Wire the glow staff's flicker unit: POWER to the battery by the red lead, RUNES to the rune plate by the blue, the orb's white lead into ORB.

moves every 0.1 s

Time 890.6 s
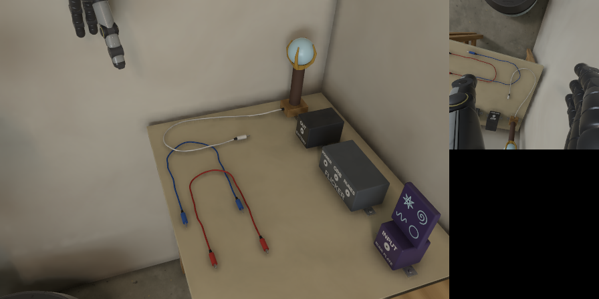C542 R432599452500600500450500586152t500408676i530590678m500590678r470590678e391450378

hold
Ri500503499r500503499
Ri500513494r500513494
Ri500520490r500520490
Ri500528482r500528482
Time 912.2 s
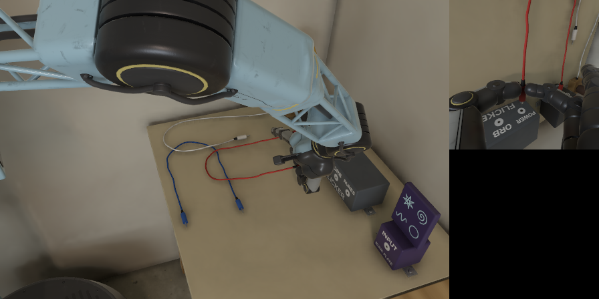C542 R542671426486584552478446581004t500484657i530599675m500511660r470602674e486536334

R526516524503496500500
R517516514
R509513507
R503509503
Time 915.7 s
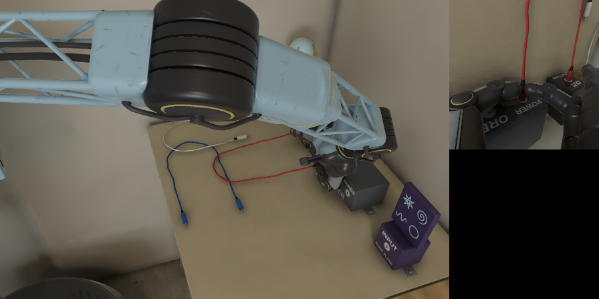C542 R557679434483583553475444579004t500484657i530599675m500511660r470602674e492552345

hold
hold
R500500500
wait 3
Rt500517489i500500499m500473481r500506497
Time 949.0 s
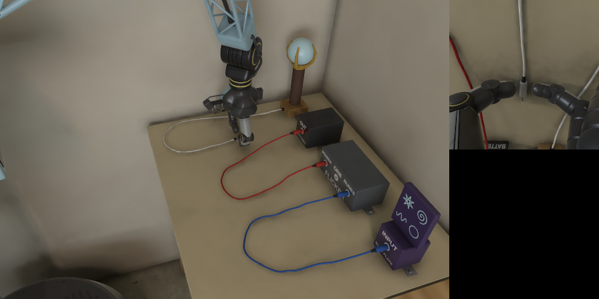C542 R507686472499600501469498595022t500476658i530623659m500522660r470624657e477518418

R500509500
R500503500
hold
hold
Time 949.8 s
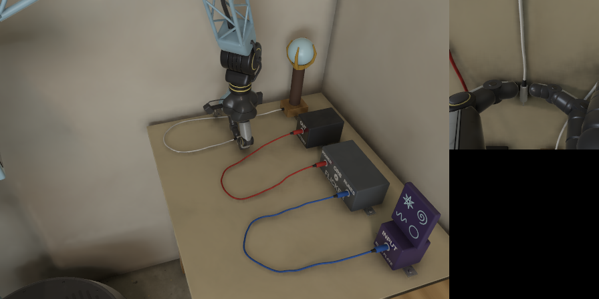C542 R508688472499600502469498595015t500480657i530623659m500517660r470624657e477520419

Rm500496500
Rt500502501m500496500
Rt500503501m500496500
R499502501t500503501m500496501
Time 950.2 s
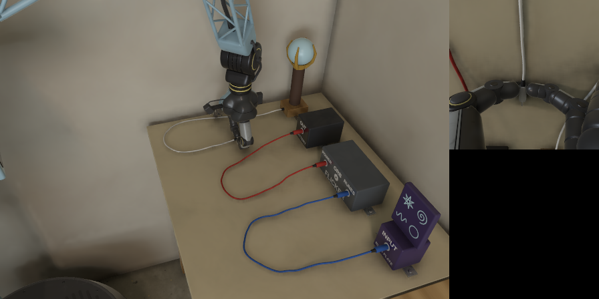C542 R508688472499600502469498595009t500481657i530623659m500513660r470624657e477520419

R499495500t500500501m500500501
R501485497t500506497i500500499m500489494r500498501
R509472488t500513492i500497502m500478485r500495504
R519464477t500518489i500494505m500471479r500493506
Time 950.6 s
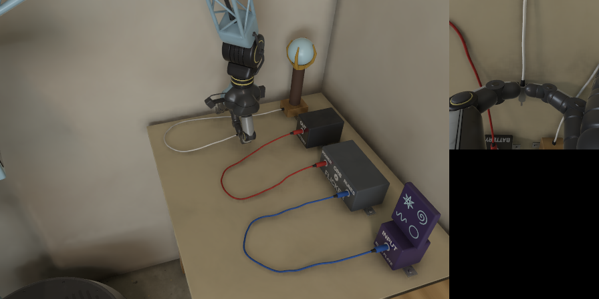C542 R509682470500600502469498595005t500483657i530619662m500511659r470622659e476515415

R530467461i500494505r500492506
R539474449t500518489i500495504m500473481r500492506
R545481443499501500500i500495503r500492506
R546486442t500517490i500496503r500492505
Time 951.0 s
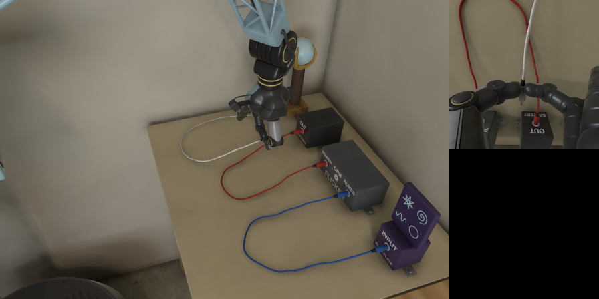C542 R527669447500600501469499595003t500484657i530610669m500510659r470612667e479508396

R546490443499501500500i500497502r500492505
R547494442i500496503r500492505e510509454
R544499446i500498501r500492505e511515459
R539504453m500472480r500492505e510517467
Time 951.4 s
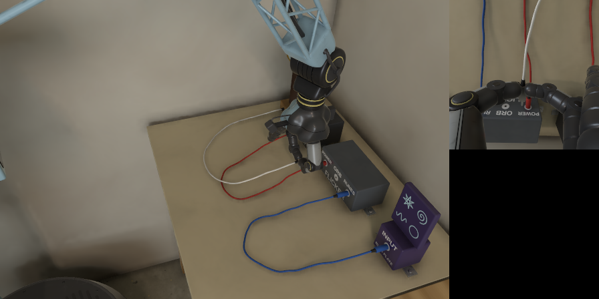C542 R544667426499600501470499595003t500484657i530607671m500510659r470604672e483512377

R532511466499501499500e509519479
R524516477i500498501e509521488
R515516488i500496502e507517496
R508512496e505511501
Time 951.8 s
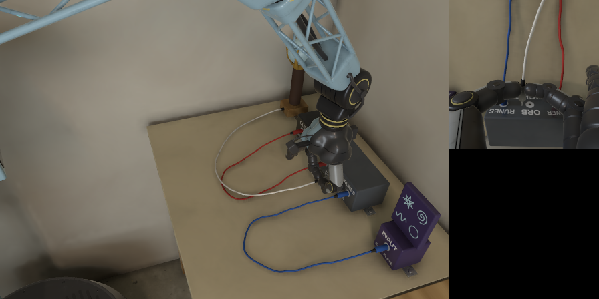C542 R555673414500600500471500596003t500484657i530604672m500510659r470598675e487521370

R502507500i500496502e502505502
Ri500496502e500501502
hold
Ri500496502
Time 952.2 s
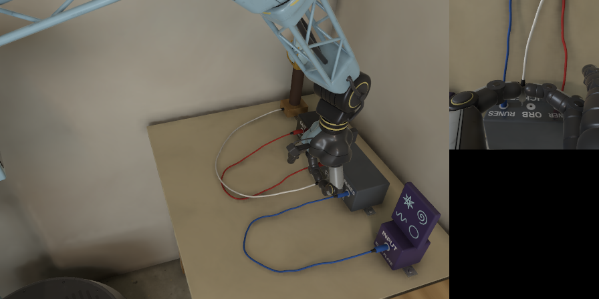C542 R555675414500600500471500596003t500484657i530600674m500510659r470598675e487522371

hold
hold
Ri500516490r500514491
Ri500517489r500517489
Ri500517489r500517489
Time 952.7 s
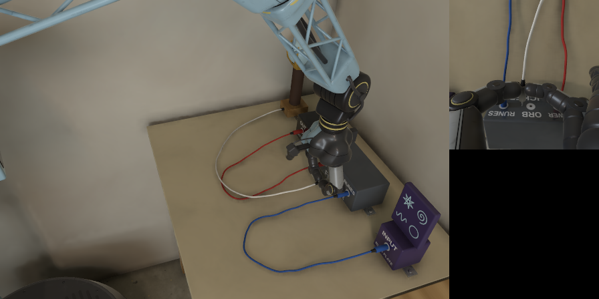C542 R555675414500600500471500596003t500484657i530612667m500510659r470611668e487522371

Ri500516488r500516488
Ri500512490r500513489
Ri500509493
hold
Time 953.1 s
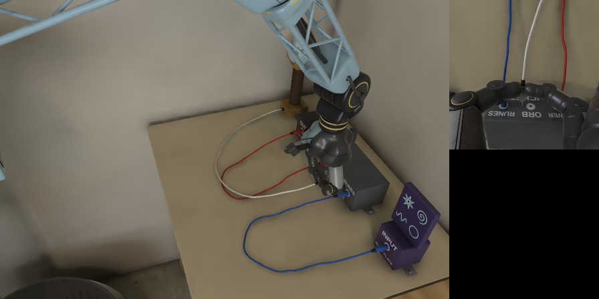C542 R555675414500600500471500596003t500484657i530624658m500510659r470625656e487522371

Ri500504496
hold
hold
R500504504501500502500
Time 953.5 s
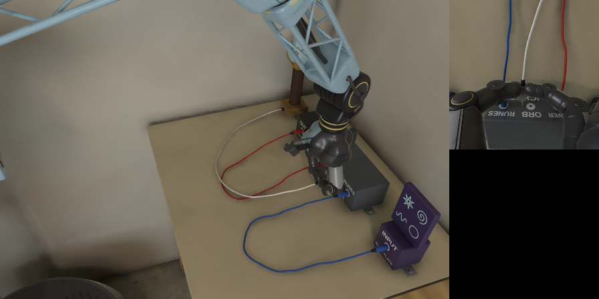C542 R555675414500600500471500596003t500484657i530627655m500510659r470626655e487522371

R499508508501501503500
R500511510
R501510510500500501500
R503506508
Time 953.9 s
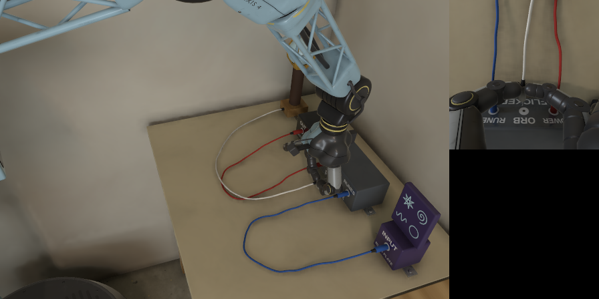C542 R555679419497600500471499596003t500484657i530627655m500510659r470626655e489527373

R506503505
R507501503
R506500502
R504500502
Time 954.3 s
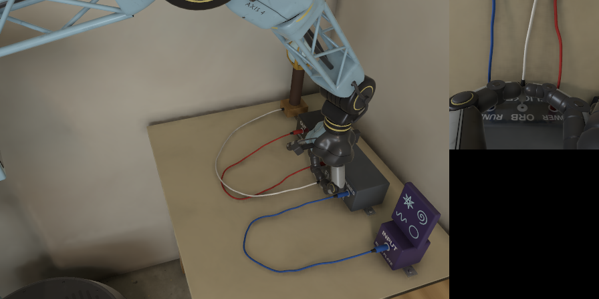C542 R558679420497600500471499596003t500484657i530627655m500510659r470626655e490530374

R504499502
R504499501
R503499501
R503500501
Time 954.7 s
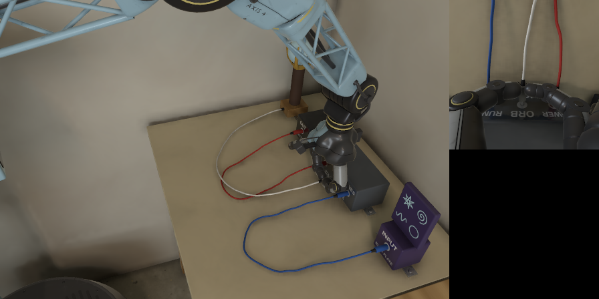C542 R559679420497600500471499596003t500484657i530627655m500510659r470626655e490531374

R504500501
hold
hold
hold
hold
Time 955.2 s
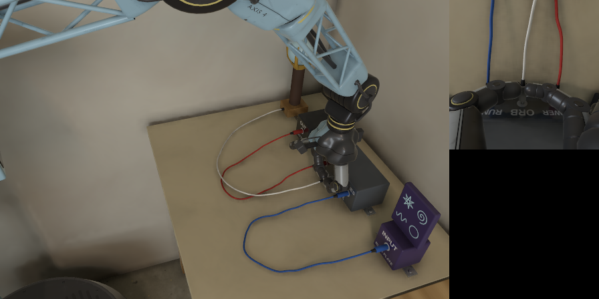C542 R560679421497600500471499596003t500484657i530627655m500510659r470626655e490531374

R503500501
R505500502
R506500502
R506499502
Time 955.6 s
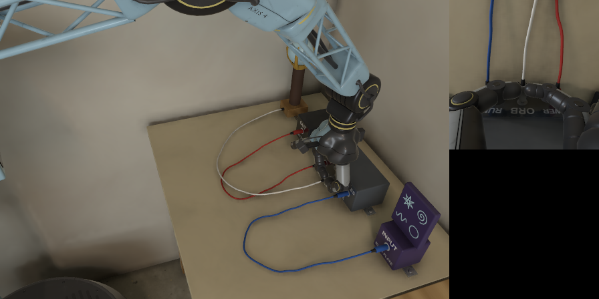C542 R560679421497600500471499596003t500484657i530627655m500510660r470626655e491532375

R507499502
R508499503
hold
R505500501
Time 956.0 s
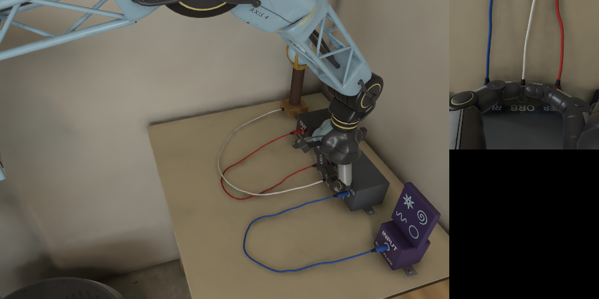C542 R562679421497600500471499596003t500484657i530627655m500510660r470626655e491533375

hold
hold
R501500501
R498499500
hold
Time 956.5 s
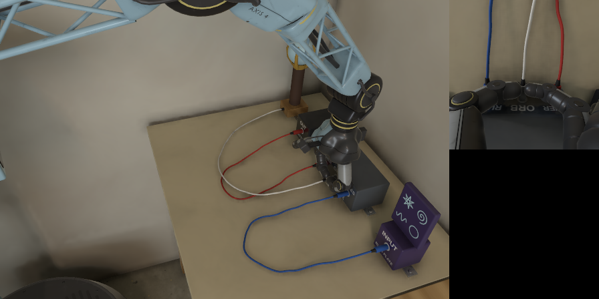C542 R562679421497600501471499596003t500484657i530627655m500510660r470626655e491532375

R498500500
hold
hold
Rt500509495m500484491
R498499500t500501500m500499500
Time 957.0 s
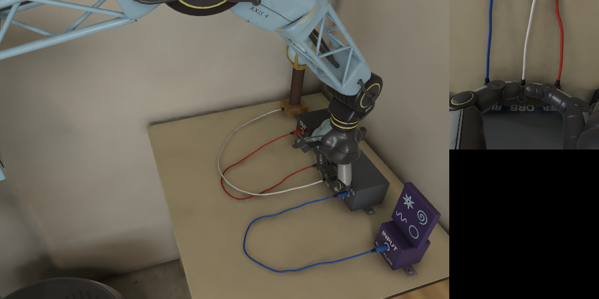C542 R561679421497600501471499596003t500484657i530627655m500510660r470626655e491532375

Rt500499500m500500501
Rm500501500
Rt500499499
Rt500499500m500501499
Rt500495500m500504499
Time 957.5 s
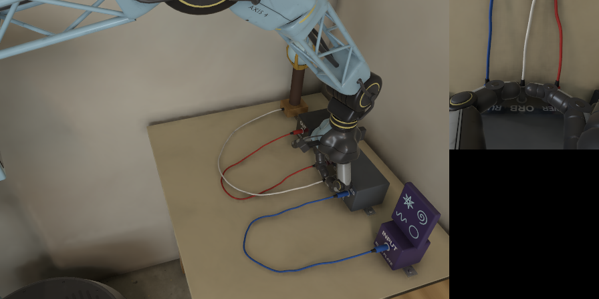C542 R561679421497600500471499596007t500482657i530627655m500512660r470626655e491532375

Rt500495500m500505499
Rm500503500
Rt500499500i500499501m500503500r500500501
Rt500501500
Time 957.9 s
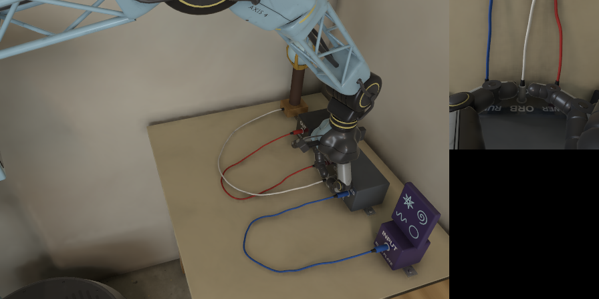C542 R561679421497600500471499596015t500478657i530627655m500516660r470626655e491532375

Rr500499501
hold
Ri500499501
Rt500501500
R499497499t500497501i500499501m500504500
R497492499t500493501m500508500
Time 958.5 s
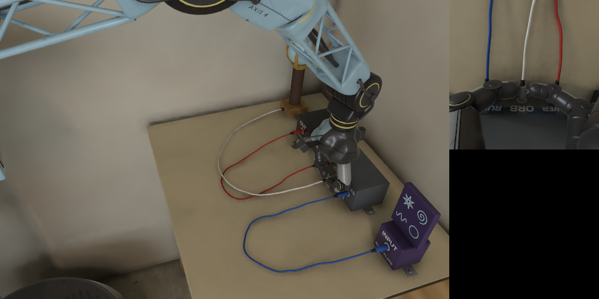C542 R561679421497600500471499596015t500479657i530625656m500518660r470625656e490531375

R494481498501500499500t500490501m500511500r500500501
R490469497t500489500m500511500
R486456495500500499500
R482447494t500495500
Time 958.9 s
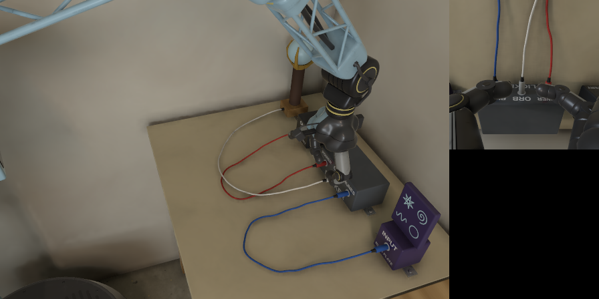C542 R557666420499600501471498596037t500469658i530625656m500530660r470625657e486519372

R481444494499500499500
R482448494
R485457495499500500500
R488465496
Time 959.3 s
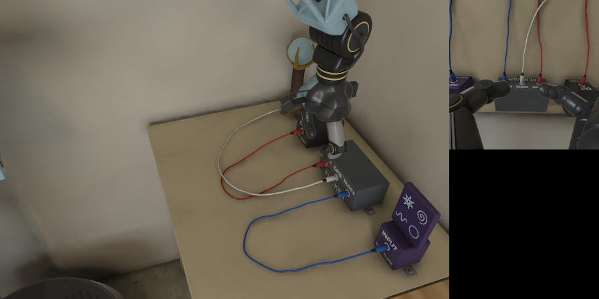C542 R549645417501600500471500596041t500467658i530625656m500531660r470625657e476499369

R491475498
R495484499
R497492499
hold
